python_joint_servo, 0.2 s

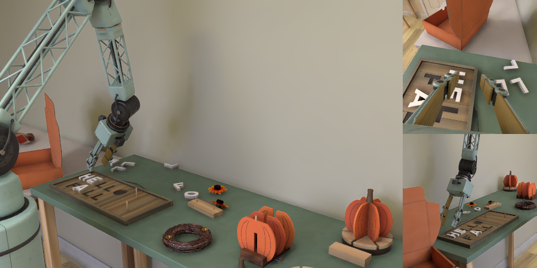R joints -15 45 123 85 36 21, 630 364 79, -4 60 -80, 100 5 -1, 64. Torso joints 222. Camera -455 -1296 760, 69 67 -28, 69 -73 -3
arm.servo_j([-0.257, 0.782, 2.149, 1.487, 0.636, 0.368])
arm.gripper.move(0.064)
torso.move(0.222)

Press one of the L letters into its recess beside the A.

arm.servo_j([-0.271, 0.835, 1.980, 1.315, 0.700, 0.534])
arm.gripper.move(0.068)
